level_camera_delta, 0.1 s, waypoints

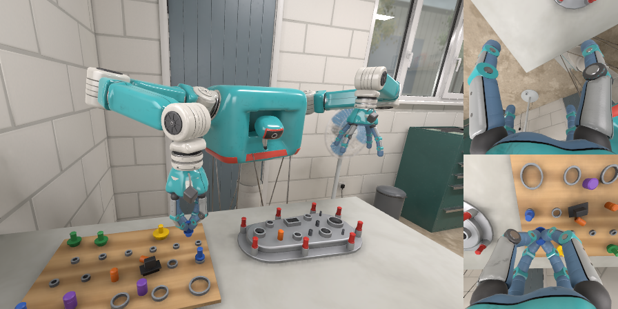R -82 270 410, 0 100 0, -86 0 52, 5, tips 0 -10 122, 9 0 122, 0 9 122, -9 0 123. L 417 161 705, 0 100 0, -86 0 -50, 126, tips 0 73 123, 73 0 123, 0 -73 123, -73 0 123. Base. Camera 1253, 1 27 96, 100 -4 0

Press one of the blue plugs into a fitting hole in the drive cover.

R607491560500500500495t500519486i472500478m500472478r529500477 L500500499 B500500500
